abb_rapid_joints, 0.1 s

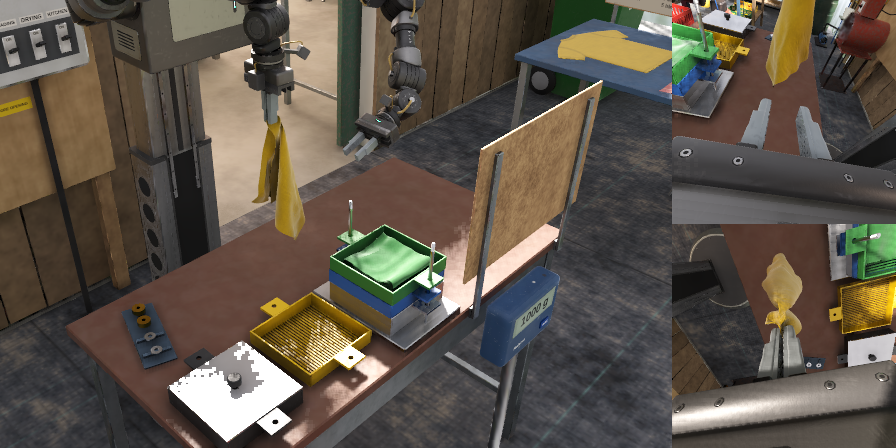R joints 112 10 -106 117 -70 14 105, 430 -71 391, -1 0 -100, 100 0 -1, 3. L joints 59 56 -108 96 -5 37 42, 429 200 203, 1 -94 -34, -100 -1 0, 31. Torso joints 928. Base. Camera 1528 -982 1049, -58 60 -55, 71 70 1
T_ROB_R: MoveAbsJ [111.7,10.4,-106.2,116.5,-69.5,14.2,105.4], vmax, fine, tool0;
T_ROB_R: g_MoveTo 2.5;
T_ROB_L: MoveAbsJ [59.4,56.2,-107.6,95.6,-5.3,37.4,42.3], vmax, fine, tool0;
T_ROB_L: g_MoveTo 30.7;
Set_torso [928.3];
Set_base [0.0,0.0,0.0];

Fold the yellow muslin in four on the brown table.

T_ROB_R: MoveAbsJ [111.9,10.4,-106.1,116.6,-69.6,14.4,105.5], vmax, fine, tool0;
T_ROB_R: g_MoveTo 2.3;
T_ROB_L: MoveAbsJ [59.5,56.4,-107.6,95.8,-5.4,37.3,42.3], vmax, fine, tool0;
